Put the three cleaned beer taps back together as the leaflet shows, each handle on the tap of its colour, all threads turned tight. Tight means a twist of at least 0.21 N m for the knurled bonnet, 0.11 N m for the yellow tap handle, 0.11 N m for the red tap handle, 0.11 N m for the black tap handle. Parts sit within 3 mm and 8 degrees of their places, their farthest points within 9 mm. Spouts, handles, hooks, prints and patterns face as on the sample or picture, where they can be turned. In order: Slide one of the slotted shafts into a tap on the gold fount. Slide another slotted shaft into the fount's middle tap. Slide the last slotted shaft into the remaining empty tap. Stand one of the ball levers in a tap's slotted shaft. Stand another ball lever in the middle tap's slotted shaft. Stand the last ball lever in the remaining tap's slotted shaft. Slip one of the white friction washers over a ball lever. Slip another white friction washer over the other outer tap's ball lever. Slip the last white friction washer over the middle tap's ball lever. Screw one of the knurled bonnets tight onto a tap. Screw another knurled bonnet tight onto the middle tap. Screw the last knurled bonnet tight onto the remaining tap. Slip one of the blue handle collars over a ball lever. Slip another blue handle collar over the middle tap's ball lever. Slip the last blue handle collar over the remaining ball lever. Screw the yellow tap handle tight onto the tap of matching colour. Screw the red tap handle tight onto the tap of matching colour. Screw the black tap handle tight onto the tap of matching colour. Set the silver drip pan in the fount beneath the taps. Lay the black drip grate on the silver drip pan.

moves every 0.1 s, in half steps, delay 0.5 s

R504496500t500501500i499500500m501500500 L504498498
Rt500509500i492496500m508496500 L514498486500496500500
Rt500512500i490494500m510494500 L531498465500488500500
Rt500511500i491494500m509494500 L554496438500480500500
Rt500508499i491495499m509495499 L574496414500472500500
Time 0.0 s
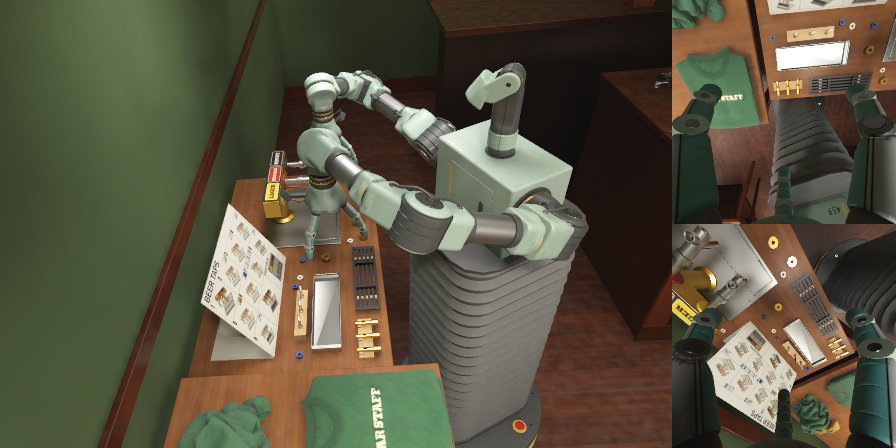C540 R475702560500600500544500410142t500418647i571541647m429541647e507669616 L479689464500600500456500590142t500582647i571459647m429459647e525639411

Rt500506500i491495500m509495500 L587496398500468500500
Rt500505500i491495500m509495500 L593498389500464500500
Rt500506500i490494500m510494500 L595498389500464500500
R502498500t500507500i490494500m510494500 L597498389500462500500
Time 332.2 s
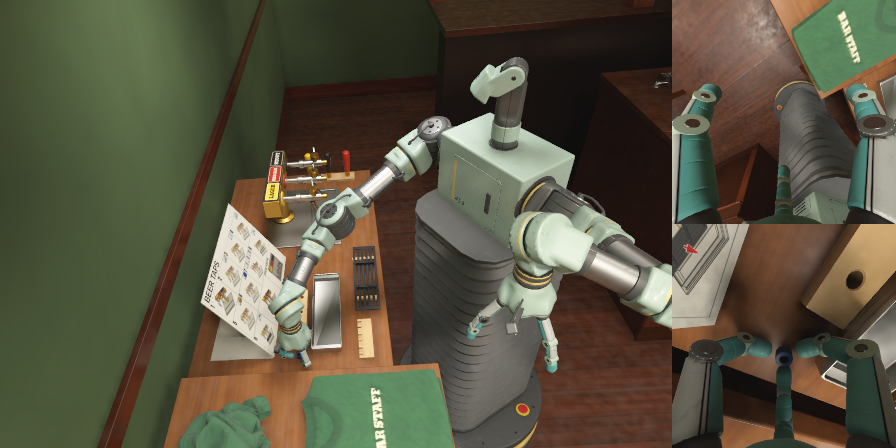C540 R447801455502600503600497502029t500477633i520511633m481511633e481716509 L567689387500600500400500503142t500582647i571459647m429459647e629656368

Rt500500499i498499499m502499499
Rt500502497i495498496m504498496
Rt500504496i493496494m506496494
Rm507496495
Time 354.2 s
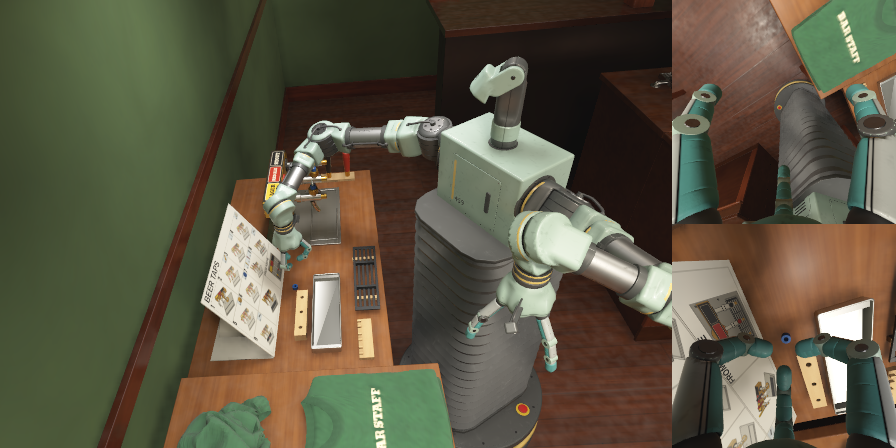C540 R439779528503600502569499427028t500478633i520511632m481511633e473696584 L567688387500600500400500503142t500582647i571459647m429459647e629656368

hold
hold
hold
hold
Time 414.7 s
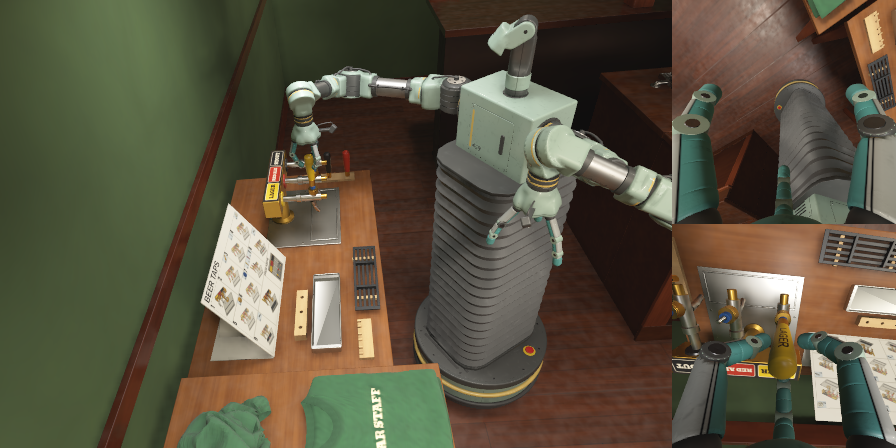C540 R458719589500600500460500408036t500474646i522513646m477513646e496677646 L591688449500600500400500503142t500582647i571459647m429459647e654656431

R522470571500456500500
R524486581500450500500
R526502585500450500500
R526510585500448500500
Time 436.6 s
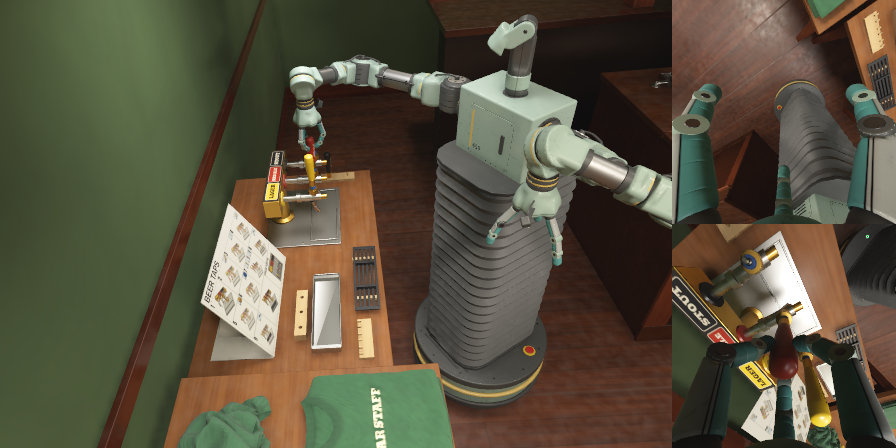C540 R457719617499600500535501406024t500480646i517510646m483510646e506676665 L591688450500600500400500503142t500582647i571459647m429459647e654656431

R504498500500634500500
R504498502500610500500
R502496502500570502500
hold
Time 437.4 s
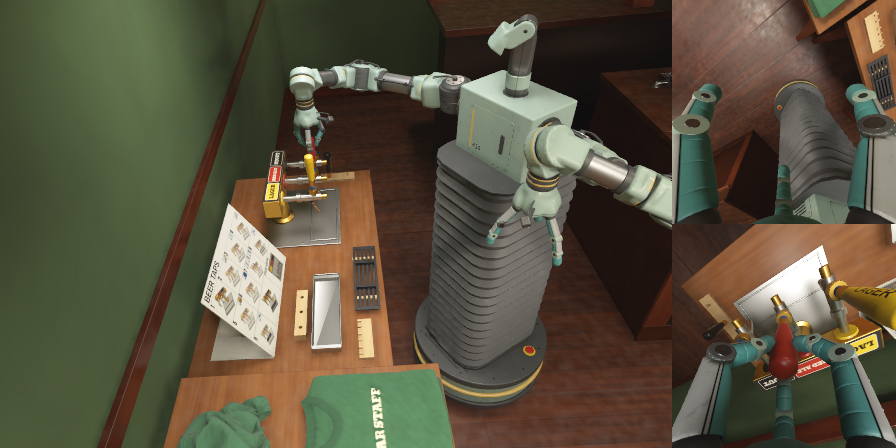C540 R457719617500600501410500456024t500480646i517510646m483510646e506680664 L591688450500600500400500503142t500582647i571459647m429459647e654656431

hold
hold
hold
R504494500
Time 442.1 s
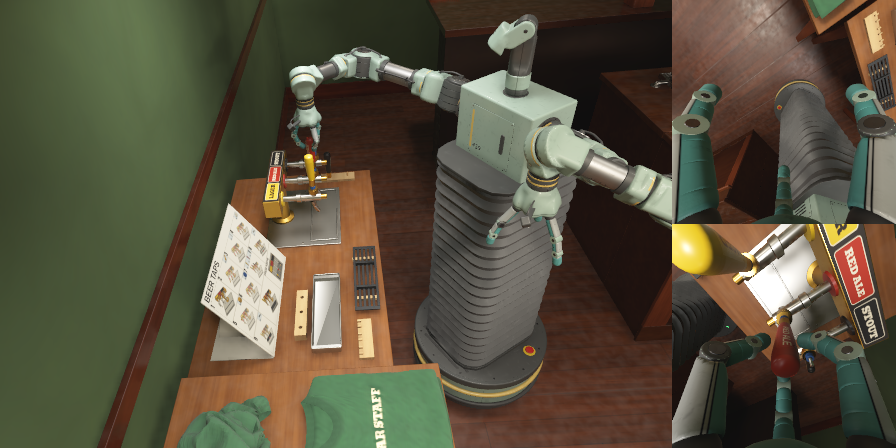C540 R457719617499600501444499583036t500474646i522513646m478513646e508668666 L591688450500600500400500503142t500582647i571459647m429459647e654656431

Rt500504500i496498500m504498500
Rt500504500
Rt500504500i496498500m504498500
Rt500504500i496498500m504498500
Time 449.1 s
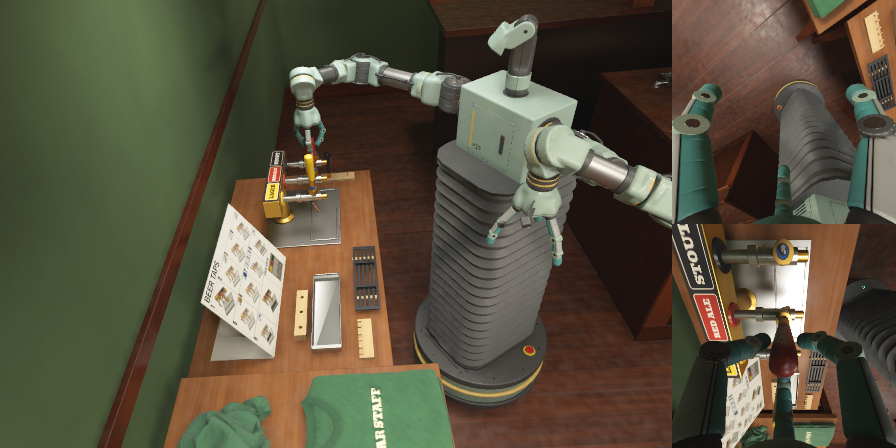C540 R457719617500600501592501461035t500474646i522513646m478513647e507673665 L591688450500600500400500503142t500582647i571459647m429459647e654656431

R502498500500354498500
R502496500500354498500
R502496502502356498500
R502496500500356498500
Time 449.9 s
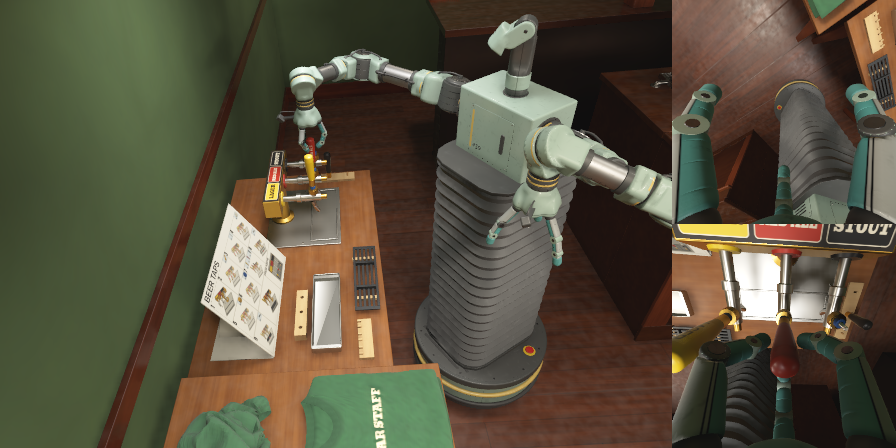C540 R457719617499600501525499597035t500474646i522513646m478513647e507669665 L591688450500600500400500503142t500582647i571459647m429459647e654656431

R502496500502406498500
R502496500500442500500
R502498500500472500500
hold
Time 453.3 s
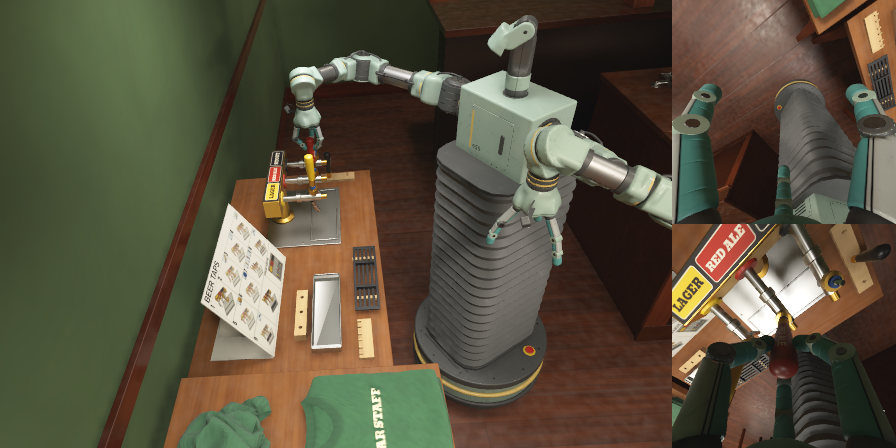C540 R457719617500600501596500529024t500480646i517509646m483510646e507672665 L591688450500600500400500503142t500582647i571459647m429459647e654656431

R502496500500644502500
R504496500500640502500
R504496500500626502500
R504496500500600500500
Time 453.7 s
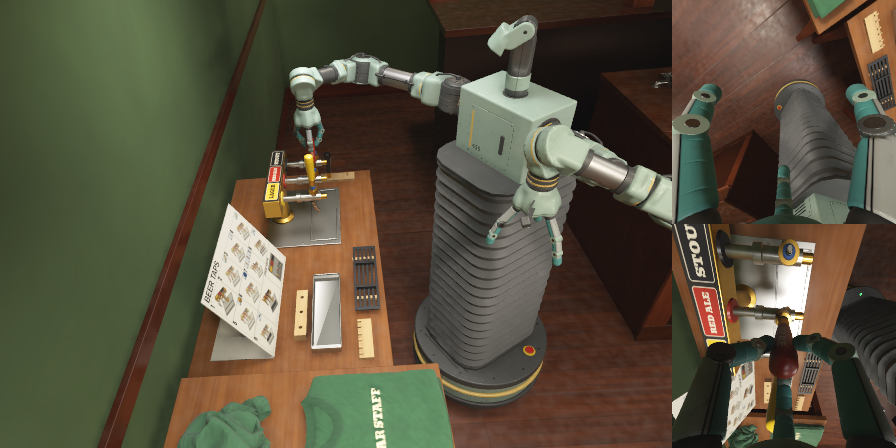C540 R457719617500600501587501450024t500480646i517510646m483510646e507674665 L591688450500600500400500503142t500582647i571459647m429459647e654656431

R502496500498578500500
R502496500498564500500
R502496502500558502500e500502496
R504496502500556500500
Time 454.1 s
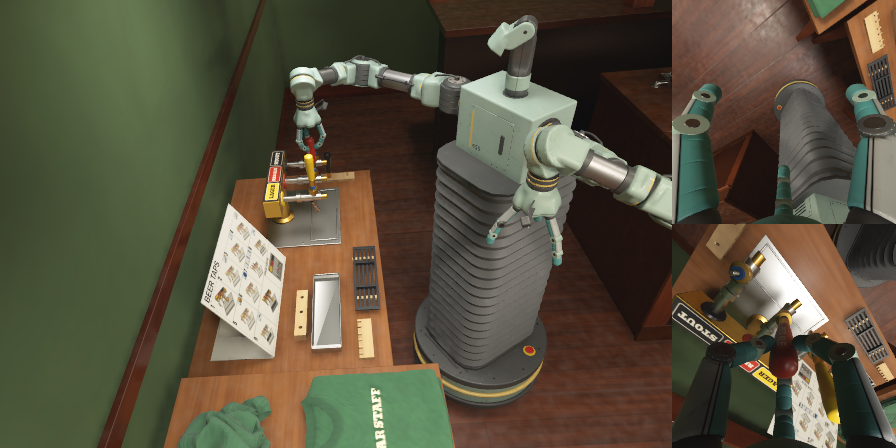C540 R457719617499600501524501403024t500480646i517510646m483510646e506676665 L591688450500600500400500503142t500582647i571459647m429459647e654656431

R504496500500554500500
R504496500500554500500
R502496500500554502500
R502496500500554502500
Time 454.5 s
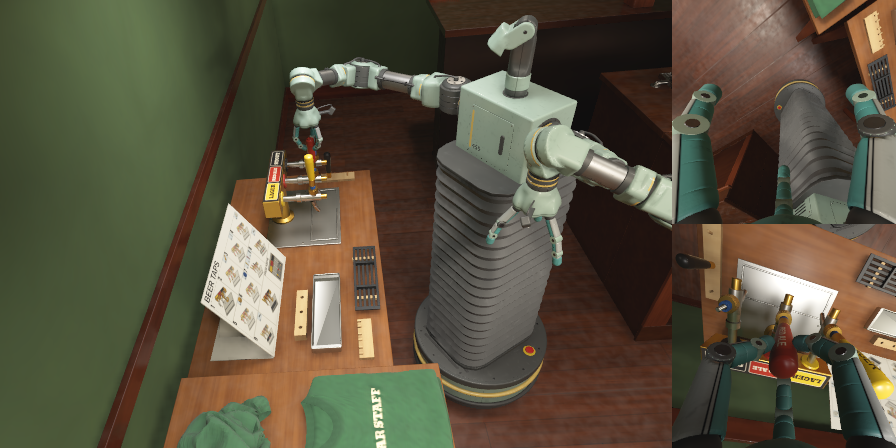C540 R457719617500600501474500404024t500480646i517510646m483510646e506678664 L591688450500600500400500503142t500582647i571459647m429459647e654656431

R504496500500554502500
R504496500500556500500i483495492m513489492
R504496500500552500500
R502496500500542500500i482496492m511487492
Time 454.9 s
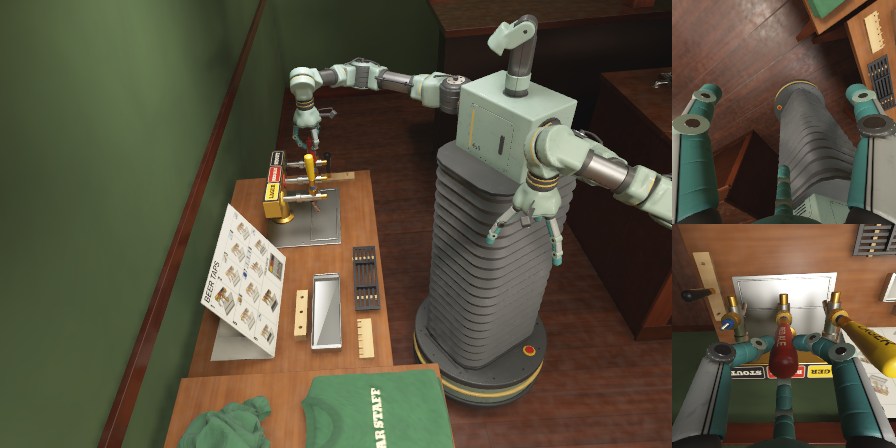C540 R457719617500600501446500416024t500480646i518509646m483510646e506678664 L591688450500600500400500503142t500582647i571459647m429459647e654656431

R504496500500530500500
R504496500500522500500
R504496500498520502500
R504496500500500500500i481497492m510486493
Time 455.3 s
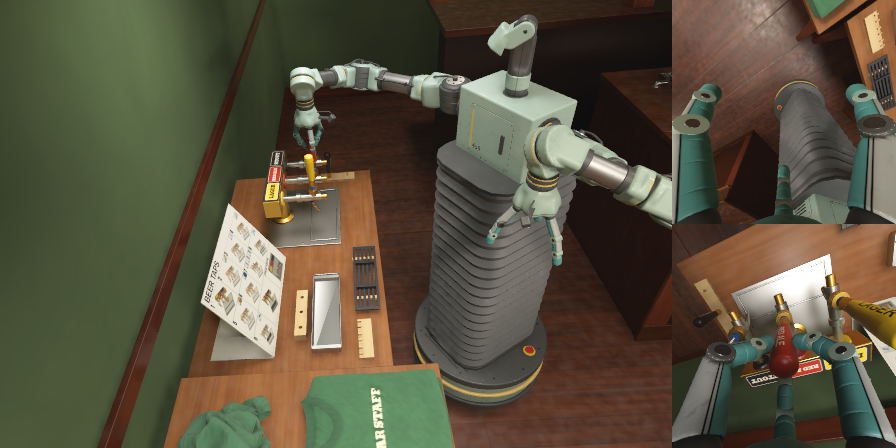C540 R457719617499600501421500439024t500480646i519508646m485511646e506680664 L591688450500600500400500503142t500582647i571459647m429459647e654656431

hold
Ri480498492m509485493
hold
hold
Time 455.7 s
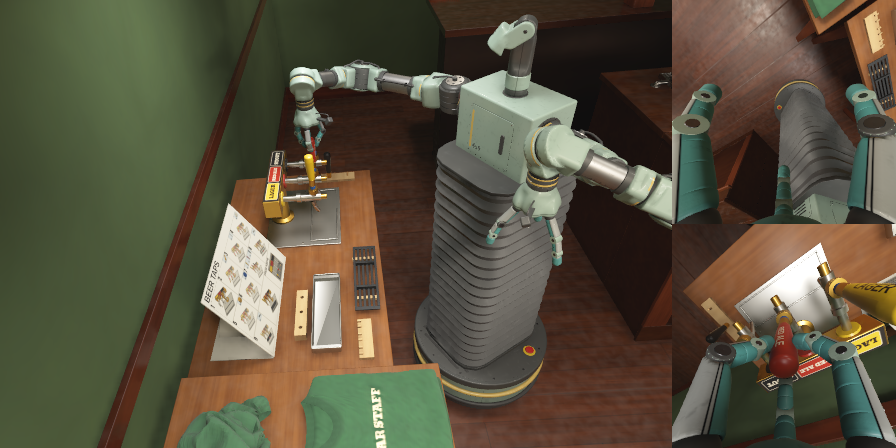C540 R457719617500600501412500453024t500480646i519508646m485511646e506680664 L591688450500600500400500503142t500582647i571459647m429459647e654656431

R502496500500472500500
R502498500500442500500i480499492m509485493
R502498500500418500500
R502498502500414500500t501512495i483497492m512486492
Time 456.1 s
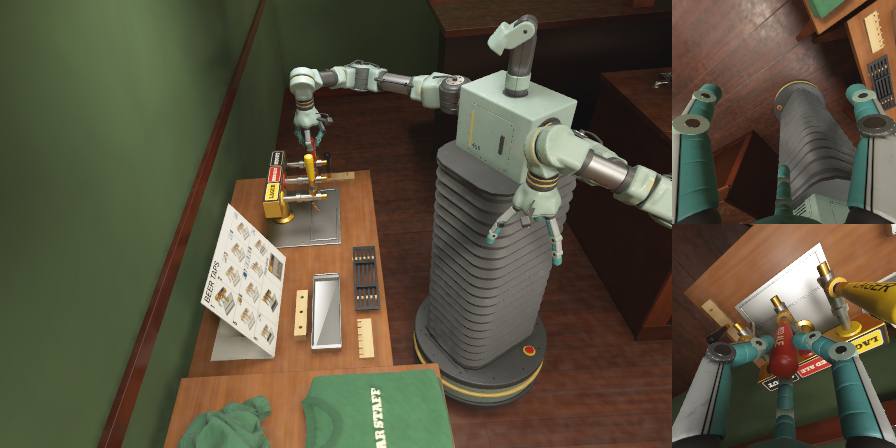C540 R457719617500600501412500452024t500480646i519508646m485511646e506680664 L591688450500600500400500503142t500582647i571459647m429459647e654656431

R500496502500436500500t501512495i486495493m515489492
Rt500509496i491495495m513493494
Rt500503499i498498499m506498498
R502496500t500499500i502500500m500501500
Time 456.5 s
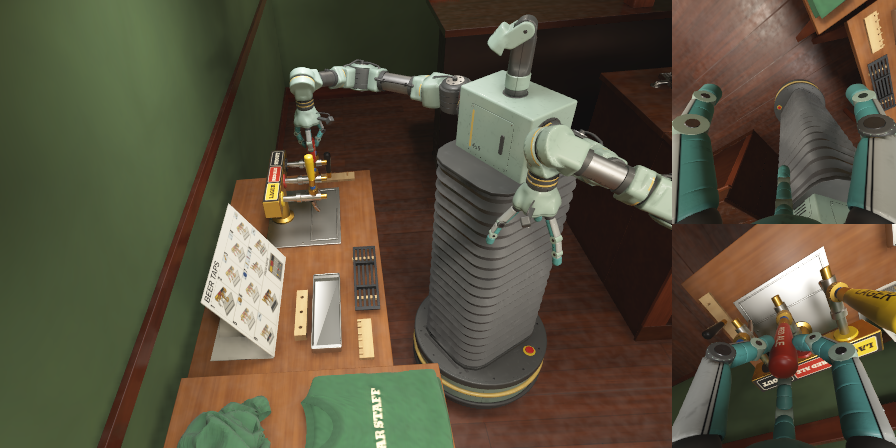C540 R457719617500600501419500442024t500479646i517509646m483510646e506680664 L591688450500600500400500503142t500582647i571459647m429459647e654656431

Rt500497500i503501500m499501500
Rt500497500i503501500m498501500
Rt500497500
Ri503501500m498501499
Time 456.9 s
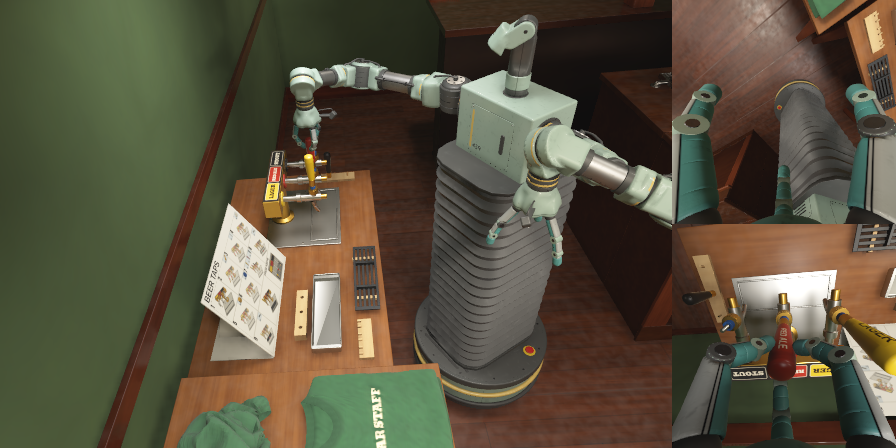C540 R457720617499600501448500415024t500480646i513512645m478507647e506678664 L591688450500600500400500503142t500582647i571459647m429459647e654656431

Ri504501500m500503499
Ri504500501m501503500
Ri504500501m501503500
Rt500499500i503499501
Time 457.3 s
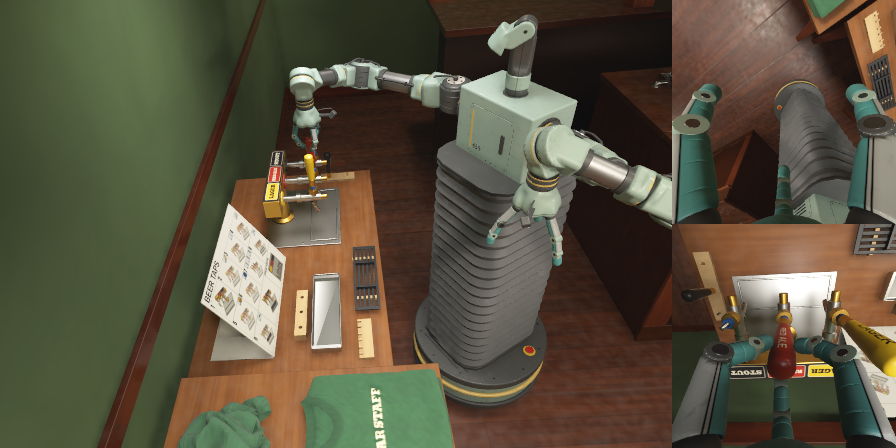C540 R457719617499600501448500414029t500477646i516513645m477508647e506678664 L591688450500600500400500503142t500582647i571459647m429459647e654656431

Rm501501500
hold
hold
R502474500
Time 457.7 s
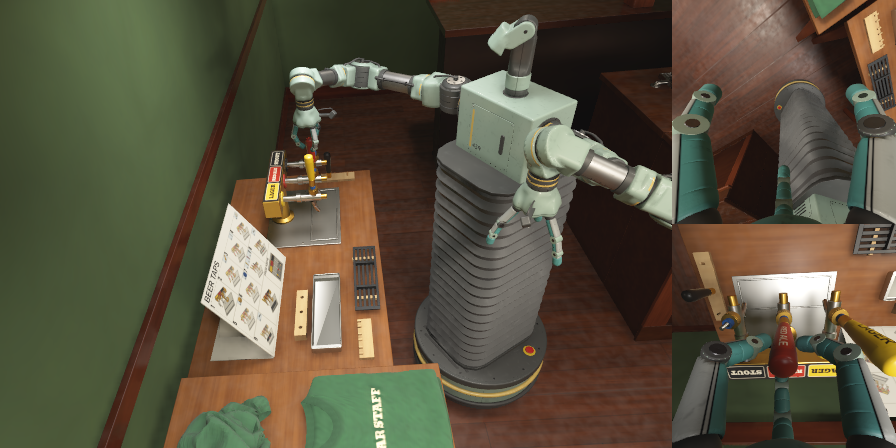C540 R457719617499600501448500415034t500475646i519514646m477511646e506678664 L591688450500600500400500503142t500582647i571459647m429459647e654656431

R502448500t500496500i503502500m497502500
R502428502500496500500e494458488
R504424506500490500500i503502500e496446490
R505434520500476500500e504446500
R505446534500464500500
R505466552500456500500
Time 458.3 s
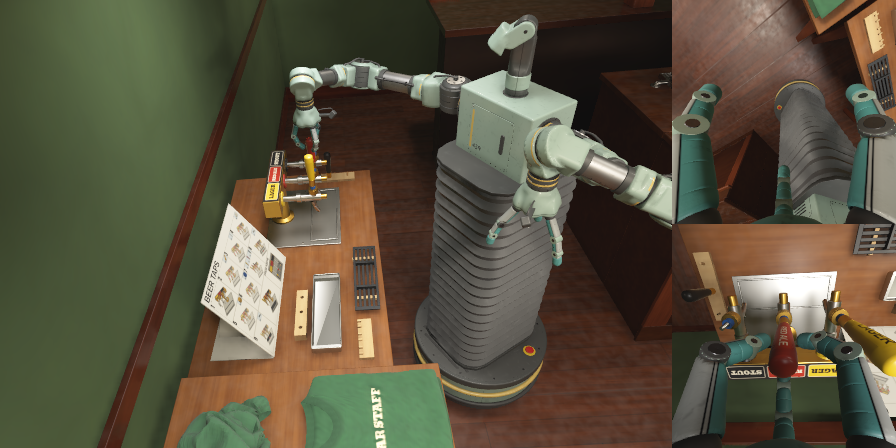C540 R457719617499600501448501415035t500474646i522513647m478513646e506678664 L591688450500600500400500503142t500582647i571459647m429459647e654656431

R506484560500452498500
R508500564500450498500
R508510564500448500500
R510518562500448500500
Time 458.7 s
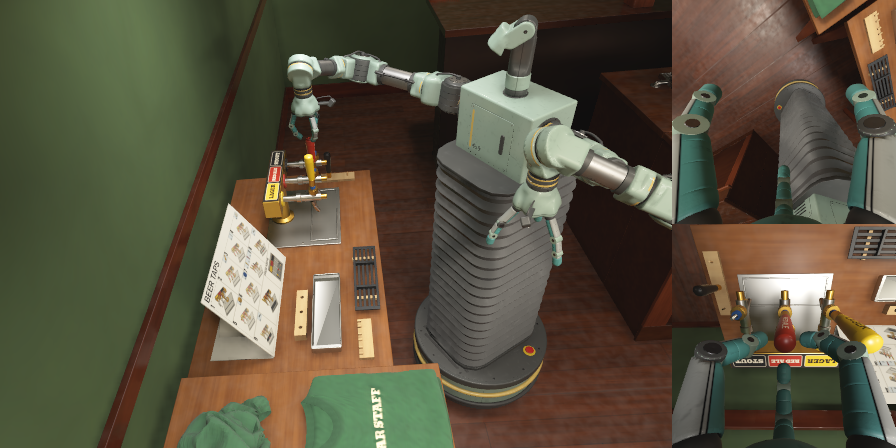C540 R457708617499600501453501412043t500470646i525515647m475514647e506671663 L591689449500600500400500503142t500582647i571459647m429459647e654656431

R510524560500448500500
R510528558502448500500
R510532556502450500500
R511534554500450500500
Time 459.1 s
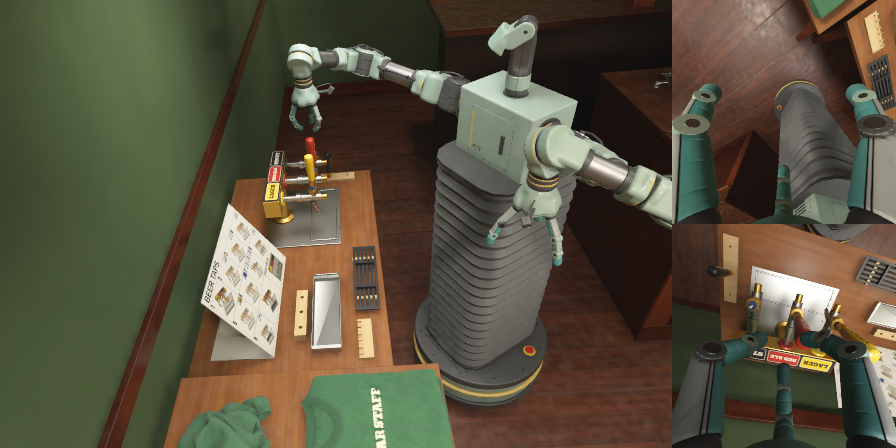C540 R457704626500600501477501403043t500470646i526515647m475514647e509668668 L591688450500600500400500503142t500582647i571459647m429459647e654656431

R511536552500450500500
R511538552500448500500
R509540550500448500500
R511542548500448500500
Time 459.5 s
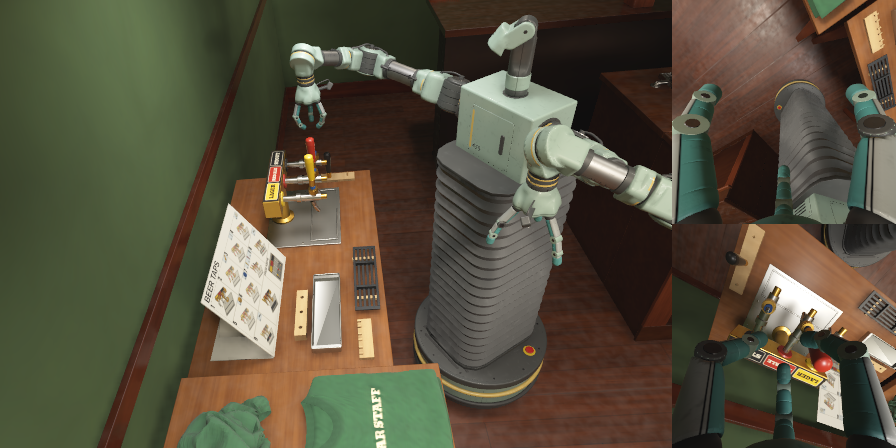C540 R458708636500600500506500400043t500470646i526515647m475514647e514670674 L591688450500600500400500503142t500582647i571459647m429459647e653656431

R511544548500450500500
R511544546500450500500
R511544546500450500500
R511544544500448500500
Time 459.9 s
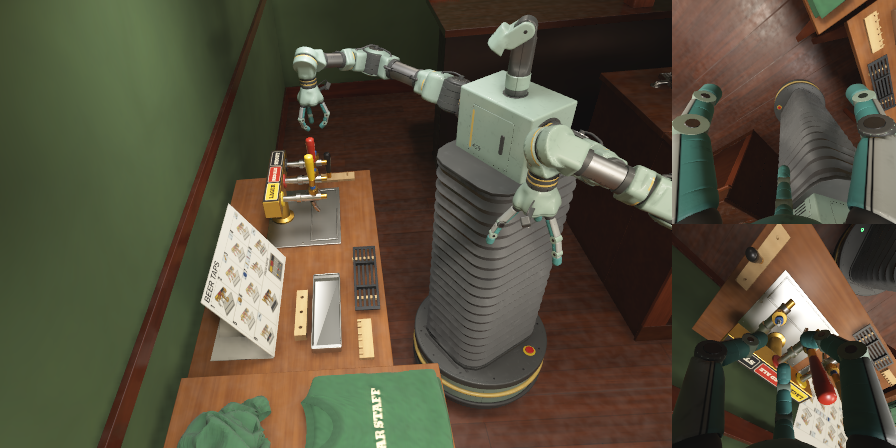C540 R459715646500600501537501407043t500470646i526515647m475514647e520674679 L591688450500600500400500503142t500582647i571459647m429459647e653656431

R511546544500448500500
R511546542500448500500
R511548542500450500500
R509548540500450500500
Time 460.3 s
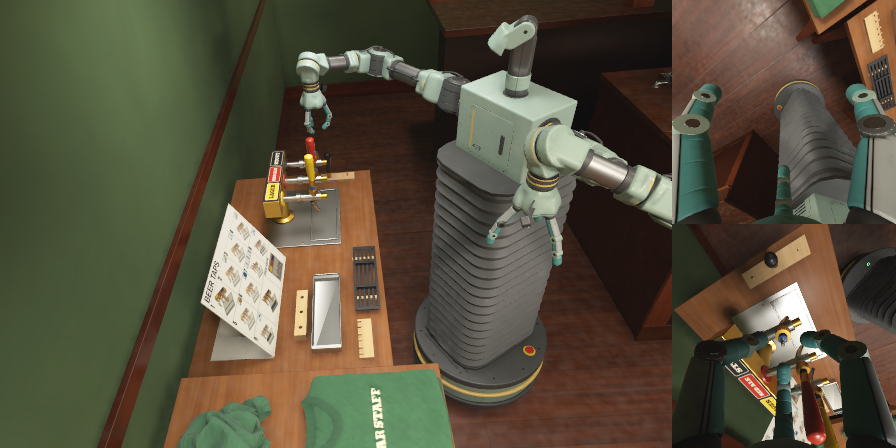C540 R461723653500600500562500422043t500470646i526515647m475514647e524676683 L591688450500600500400500503142t500582647i571459647m429459647e653656431

R511548540500450500500
R511548540500450500500
R511550540500450502500
R511550538500448502500
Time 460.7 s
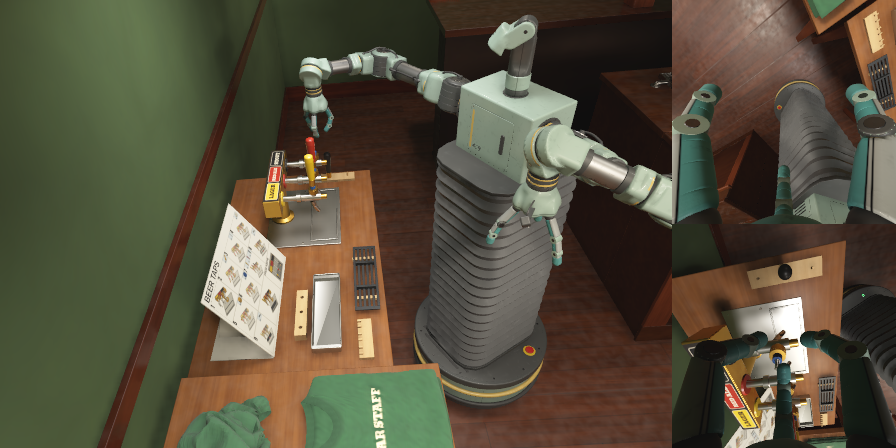C540 R462730660500600500580500440043t500470646i526515647m475514647e527678685 L591688450500600500400500503142t500582647i571459647m429459647e653656431

R511550538500448502500
R509550536500448500500
R509552534500450500500
R509552534500450500500
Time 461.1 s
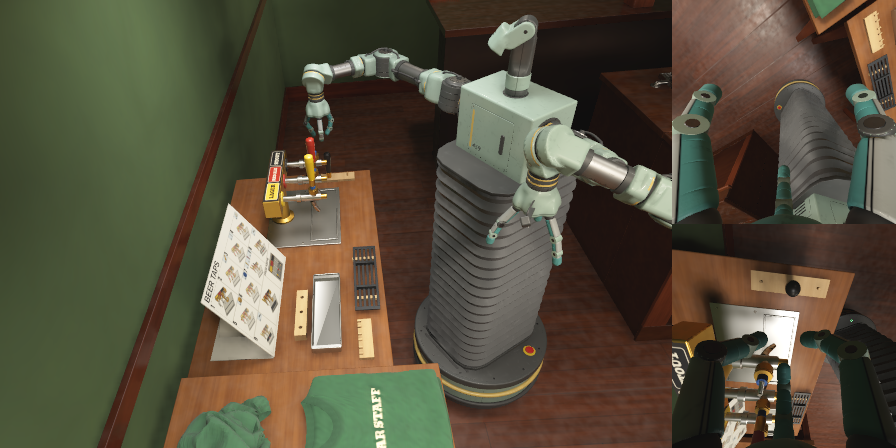C540 R463738666500600500594500465043t500470646i526515647m475514647e530679687 L591688450500600500400500503142t500582647i571459647m429459647e653656431

R511552532500452500500
R509548528500454500500
R509542524500460500500
R506532516500468502500
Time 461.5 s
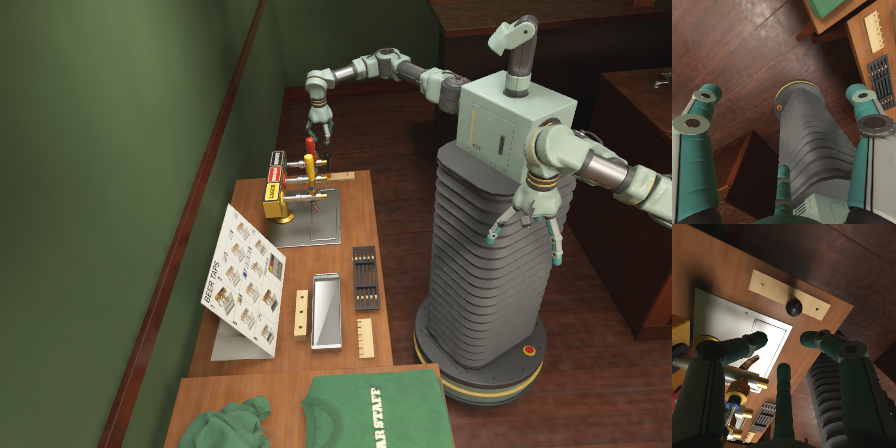C540 R464747672500600500600500493043t500470646i526515647m475514647e532680689 L591688450500600500400500503142t500582647i571459647m429459647e653656431

R506522510500478502500
R504512504
R504504502500494500500
hold
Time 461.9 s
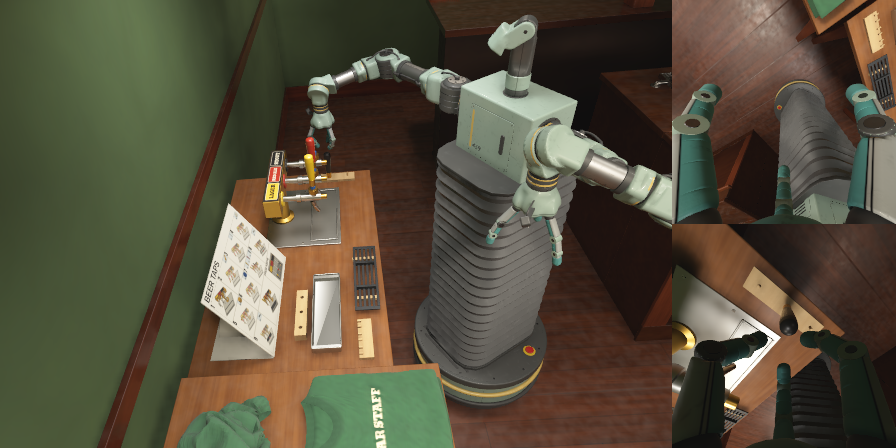C540 R465756678500600500598500521043t500470646i526515647m475514647e533680689 L591688450500600500400500503142t500582647i571459647m429459647e653656431

hold
hold
hold
hold
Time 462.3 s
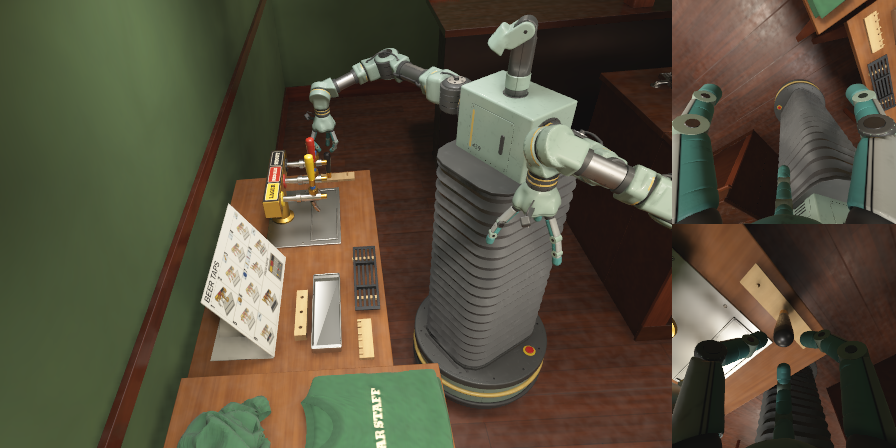C540 R465761680500600500594500535043t500470646i526515647m475514647e533681689 L591688450500600500400500503142t500582647i571459647m429459647e653656431

R502522496
R502544496
R502558496
R502556498
R502544498
R502532498
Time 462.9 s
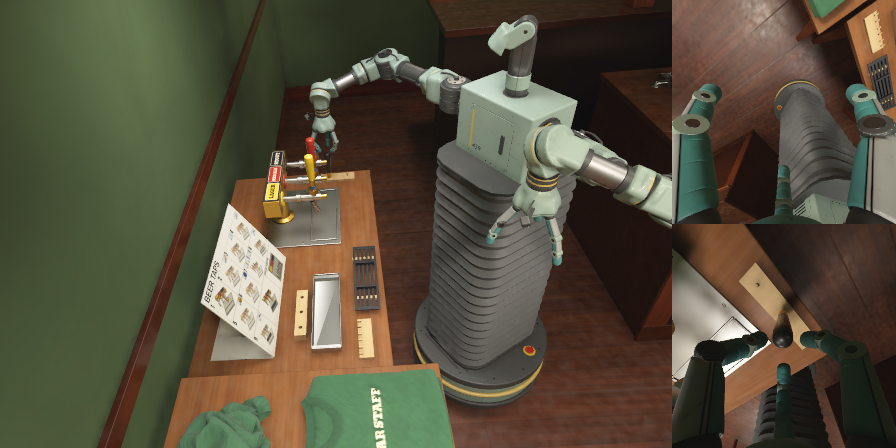C540 R465762680500600500593500536043t500470646i526515647m475514647e532681689 L591688450500600500400500503142t500582647i571459647m429459647e653656431

R502518500
hold
hold
Rt500503500i496498500m504498500
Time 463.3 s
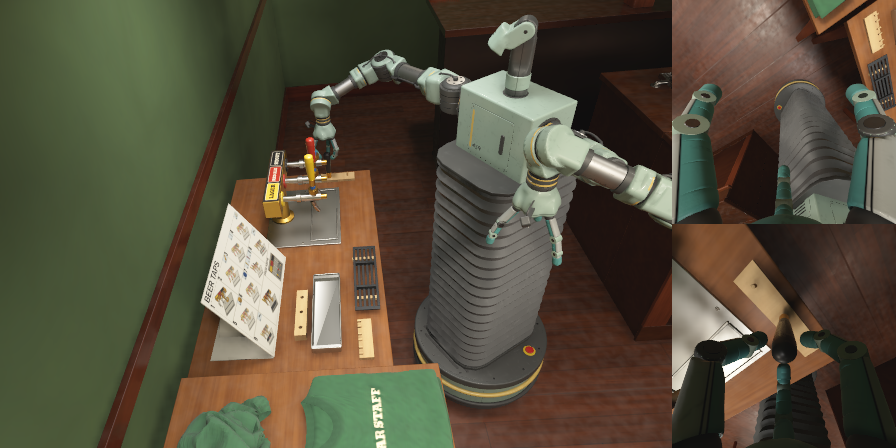C540 R465770679500600500593500536043t500470646i526515647m475514647e530681687 L591688450500600500400500503142t500582647i571459647m429459647e653656431

Rt500504500i496497500
Ri496497500m504498500
Rt500504500i496497500m504498500
Rt500504500i496498500m504498500
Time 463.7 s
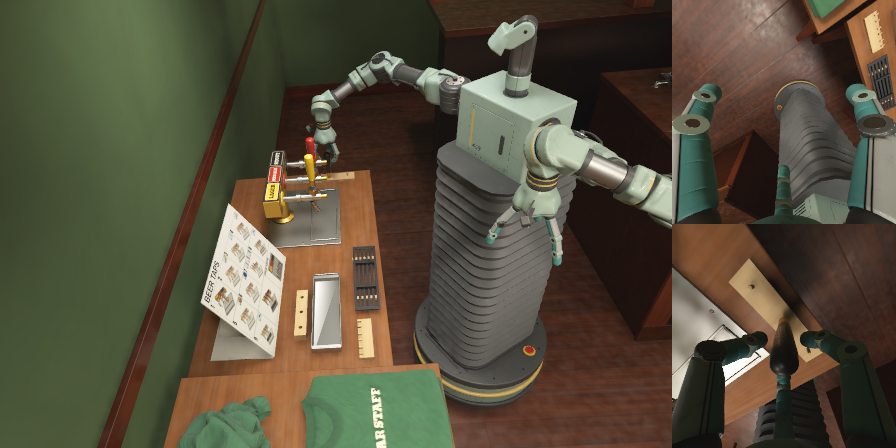C540 R465774679500600500593500536043t500470646i526515647m475514647e528682686 L591688450500600500400500503142t500582647i571459647m429459647e653656431

Ri495498500m504498500
Rt500504501i495498500m504498500
Rt500504501i498499500m504497500
Rt500501500i497498499m503498499
